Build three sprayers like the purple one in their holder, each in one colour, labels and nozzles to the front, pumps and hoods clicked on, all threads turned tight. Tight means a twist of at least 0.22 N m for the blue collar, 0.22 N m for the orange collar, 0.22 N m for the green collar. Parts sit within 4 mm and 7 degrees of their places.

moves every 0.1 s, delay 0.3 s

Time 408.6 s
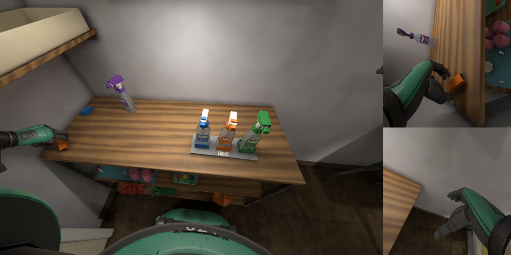C552 R635546328500600500527500596096t515488623i521606624m504606625r487607622l472604602e628529225 L341622330474589537419500442042t515482624i524424626m507425625r490460566l479461559e378561234

L500513501
L500516502
L500514502
L500509501
hold
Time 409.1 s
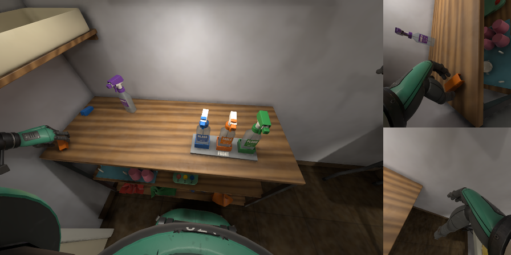C552 R635546328500600500527500596096t515488623i521606624m504606625r487607622l472604602e628529225 L341626330474589537419500442042t515482624i524424626m507425625r490460566l479461559e379562236

L500501499500500500500
Lt500497500i500504500m500503500
Lt500495500i501506500m500505500
Lt500495500
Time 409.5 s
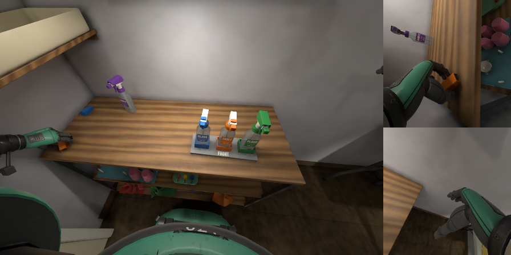C552 R635546328500600500527500596096t515488623i521606624m504606625r487607622l472604602e628529225 L341628331474589538419501442042t515482624i523425626m507425625r490460566l479461559e380563237

Lt500495500i500507500m500505500
Lt500496500i500507500m500505500
Lt500496500i500507499m500505500
Lt500496500i500507499m500505500
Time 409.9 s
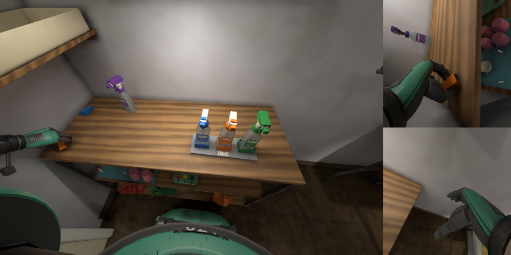C552 R635546328500600500527500596096t515488623i521606624m504606625r487607622l472604602e628529225 L341628331474589538419501442032t515477624i524429626m507430625r490460566l479461559e380563237

Lt500495500i500507500m500505500
Lt500499500i500501500m500501500
Lt501491498i500503499m499503499r500500499l500500499
Lt502483495i499506497m499506497r500500497l500500497
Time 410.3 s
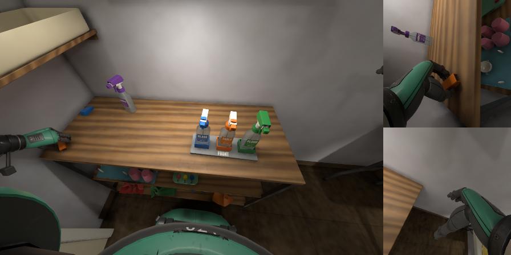C552 R635546328500600500527500596096t515488623i521606624m504606625r487607622l472604602e628529225 L341628331474589538419501442023t515474625i524436626m507436626r490460566l479461559e380564237

Lt502479493i499509497m499509496
Li499510497r500500497
Lt501480494i499512497m500510496r500500497l501499498
Lt501481494l501499498
Lr499500497l501499498
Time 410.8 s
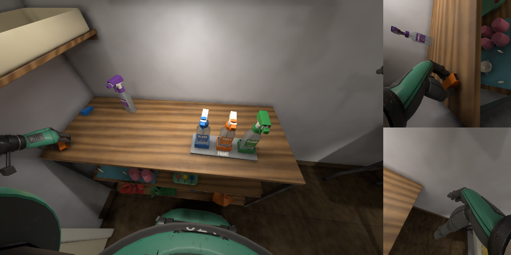C552 R635546328500600500527500596096t515488623i521606624m504606625r487607622l472604602e628529225 L341628331474589538419501442021t515471624i524435625m506435625r491460564l479461557e380563237

Lr499500497l500500498
L499499499
L499489499r500499497l500500498
L500478500t501483495i498510497m499509496
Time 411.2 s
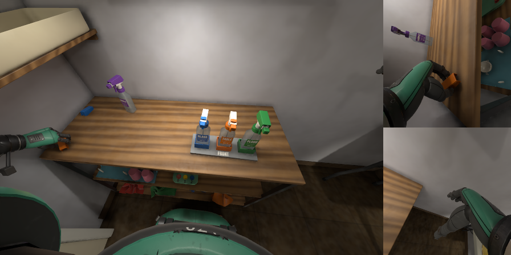C552 R635546328500600500527500596096t515488623i521606624m504606625r487607622l472604602e628529225 L341628331474589538419501442021t515472624i524436626m506436625r490460561l479460554e380563237

L507477500500502496500t501486496i498508497m499508497r500499498l500499498e495489495
L517483498500504491500r500499498
L534487498500506484500i499508498r500499499l500499499
L549488499500507479500l500499499
